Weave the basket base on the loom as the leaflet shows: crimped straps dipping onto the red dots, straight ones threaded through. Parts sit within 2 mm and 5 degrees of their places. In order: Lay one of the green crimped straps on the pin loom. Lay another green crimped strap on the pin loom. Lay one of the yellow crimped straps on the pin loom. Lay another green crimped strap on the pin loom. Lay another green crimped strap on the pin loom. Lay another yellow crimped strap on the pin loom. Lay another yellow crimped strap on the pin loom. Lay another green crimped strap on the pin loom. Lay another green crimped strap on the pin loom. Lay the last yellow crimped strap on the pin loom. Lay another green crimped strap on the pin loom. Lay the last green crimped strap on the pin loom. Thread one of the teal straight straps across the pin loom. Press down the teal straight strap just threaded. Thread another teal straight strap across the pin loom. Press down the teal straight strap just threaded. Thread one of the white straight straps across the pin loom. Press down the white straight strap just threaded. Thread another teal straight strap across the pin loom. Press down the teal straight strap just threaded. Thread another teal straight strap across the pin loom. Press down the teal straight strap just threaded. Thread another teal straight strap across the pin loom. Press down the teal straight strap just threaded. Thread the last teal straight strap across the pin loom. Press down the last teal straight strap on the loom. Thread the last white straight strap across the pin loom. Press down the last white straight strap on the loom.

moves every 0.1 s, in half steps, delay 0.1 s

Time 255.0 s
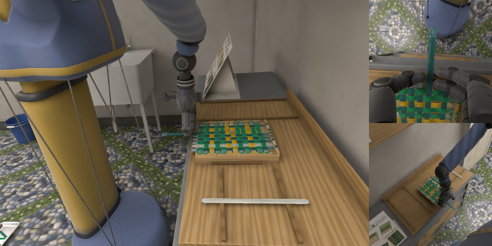C527 R495610449498600501510499600017t500479659i515519660m485519660e486480352

hold
R497498503
R482498504
R464498506
R439496506
R420496509e494510494
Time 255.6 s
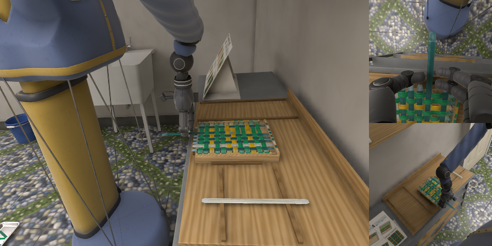C527 R492610450498600501510499600020t500478659i515520660m485521660e485480352

R408498511e497512497
R405498512
R408498511
R417498510
R439496508
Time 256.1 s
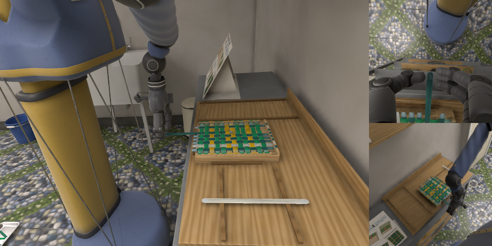C527 R469609452499600501510499600020t500478659i515520660m485521660e485485353

R461498505499500503500
R482506491
R495514479
R502516474e467500461
R501512478e472498469
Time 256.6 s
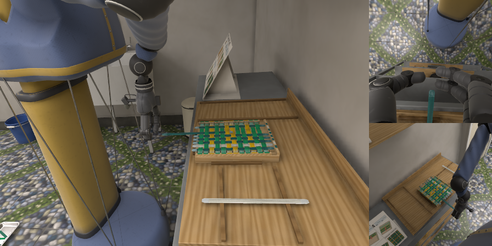C527 R460611450498600501510500600020t500478659i515520660m485521660e484489352

R500506489e480502479
R499502498
hold
hold
hold
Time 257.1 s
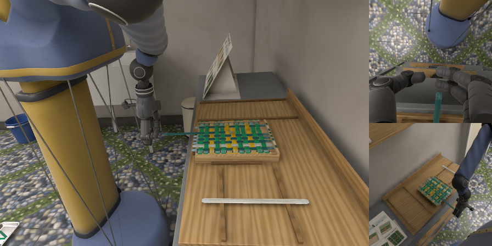C527 R460613447498600501510500600020t500478659i515520660m485521660e481489348

R509496501
R517496500
R522496501
R520494502
R526494502
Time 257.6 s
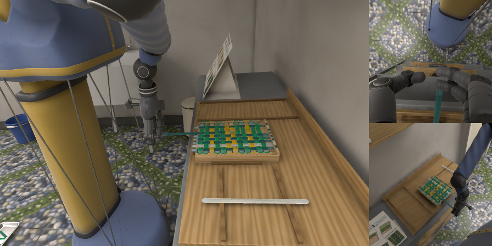C527 R464613446497600501510500600020t500478659i515520660m485521660e481488348

R534496499
R544498498
R550498497e494484489
R552498499e497482492
R552496499
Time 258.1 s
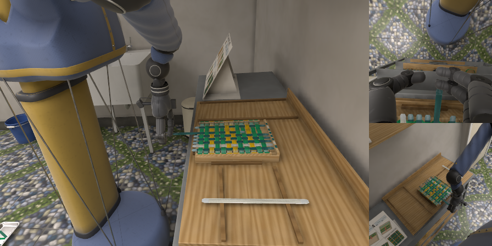C527 R475612445497600501510500600020t500478659i515520660m485521660e480485347

R554496496
R554498496
R552498497
R550498497
R540498499
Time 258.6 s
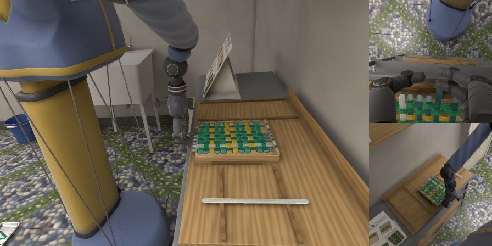C527 R489612444497600500510500600020t500478659i515520660m485521660e481482347

R523498500e499494498
R511498500e499492496
R503498501
hold
hold
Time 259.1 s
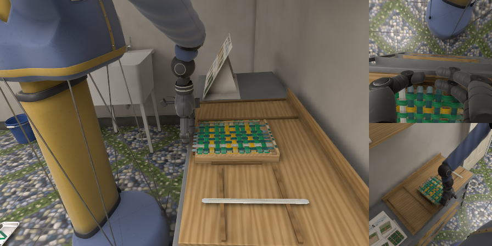C527 R493612443497600500510500600020t500478659i515520660m485521660e482480348

hold
R495482504t500502499m500499500
R491464499t500504498i500498499m500498499
R499444479t500505498i500497499m500497499
R514436455m500497499
R531452424499500498500t500500501i500499501m500498501
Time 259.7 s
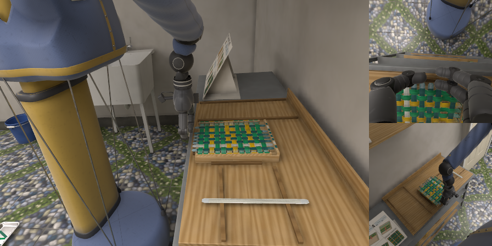C527 R493606442498600500510500600015t500481658i515519659m485519659e480476345

R540476403t500499501i500500501m500500501e428466434
R545492393t500498501i500501501e425476435
R547496393499500498500i500499500m500499500e427484443
R545498393m500499500e432488450
R545498393e436488455
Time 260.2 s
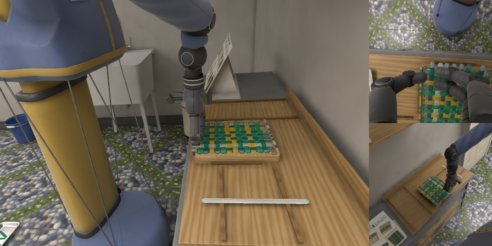C527 R503600417499600501510499600014t500481658i515518660m485518660e462467330

R545496393499500498500t500501500
R545498393499500496500
R545498393
R545500393e463494479
R541502403e474494486
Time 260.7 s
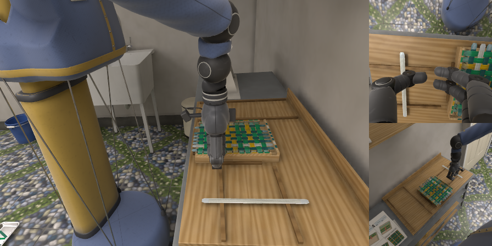C527 R516600387500600501510499600013t500481658i515517660m485517660e447465320

R537504417497500497500
R525506443
R513502466
R506500485m500501500
R501498496
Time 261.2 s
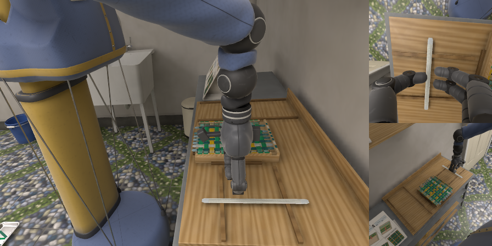C527 R524601368501600500510500600013t500482658i515517660m485517660e443464317

hold
hold
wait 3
R503506503
R507518502
R511532502
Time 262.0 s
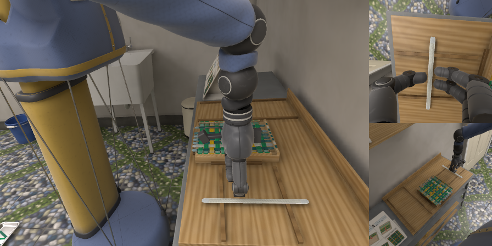C527 R525602367501600500510500600013t500482658i515517660m485518660e443465317

R516540503
R514544504e519528512
R507538502e516522509
R503526501e508518504
R499516503e503514503
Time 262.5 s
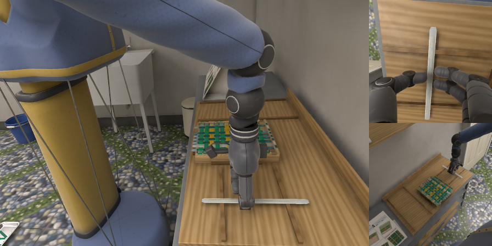C527 R528613367501600500510500600013t500482658i515517660m485518660e448471320

Re503512501
hold
hold
hold
R499498503502502499500
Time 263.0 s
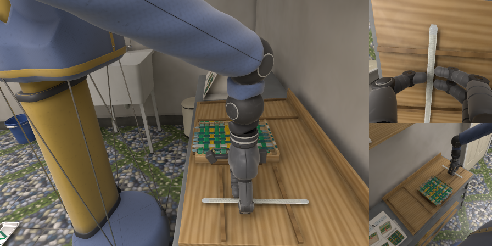C527 R528615367501600500510500600013t500482658i515517660m485518660e448472320

R499498503
R499496503500500500500t500505500i500496500m500495500
hold
Ri500496500m500495500
Rt500499500i500500501m500498500
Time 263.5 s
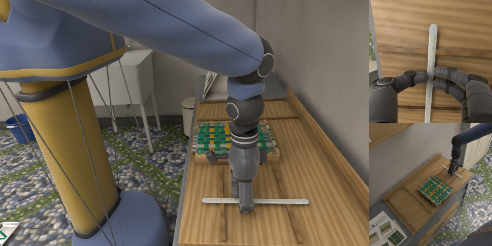C527 R528615367501600500510499599008t500485658i515515660m485515660e448472320

Rt500500499i500499499m500499499
Rt500502499i500498499m500498499
R499488503t500503499
R499472503
R496446506i500498499m500498499
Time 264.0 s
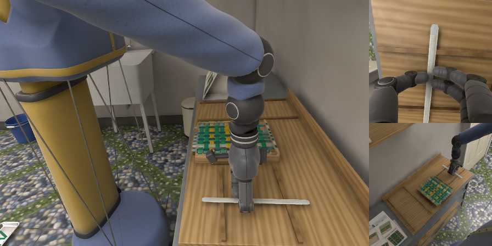C527 R528615367501600500510500599005t500486658i515513660m485513660e448472320

R488422515
R475420536e485460493
R453442565e490470495
R438468585e497488499
R432486596e505502502
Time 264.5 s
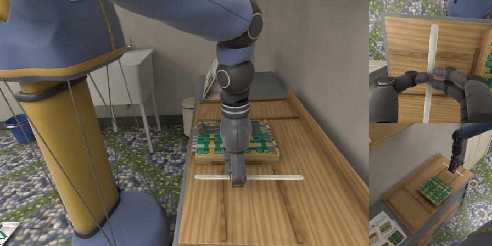C527 R523599374502600500510500599004t500486658i515513660m485512660e444463318

R432494598e513506506
R430500596e521514512
R430498596e526510514
R432498596
R430498596
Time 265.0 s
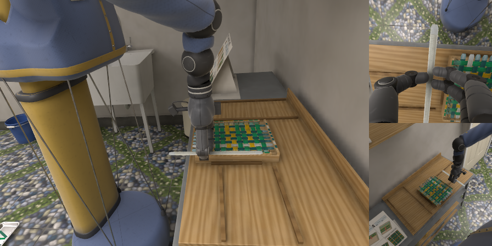C527 R505597399502600500510500599004t500486658i515513660m485512660e448464321

R428498597e543516527
R430498596501500502500e554514534
R432498596e558518539
R430498596e563518546
R430498596
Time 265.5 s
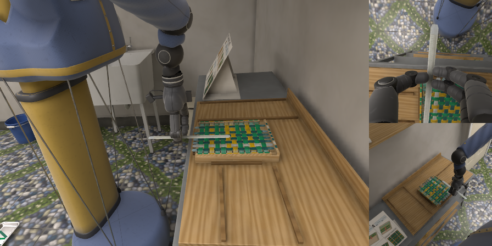C527 R487597423502600500510500599004t500486658i515513660m485512660e462468330

R432500596
R430502596
R434506591
R442508582e569530584
R452508563
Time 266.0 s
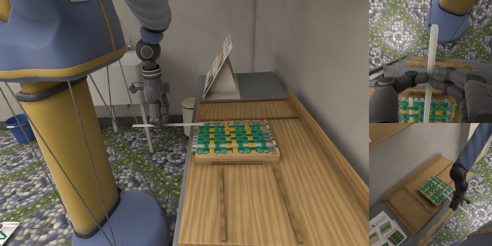C527 R469598448502600500510500599004t500486658i515513660m485512660e484475350

R468506543
R481506524
R491502510
hold
R499498503
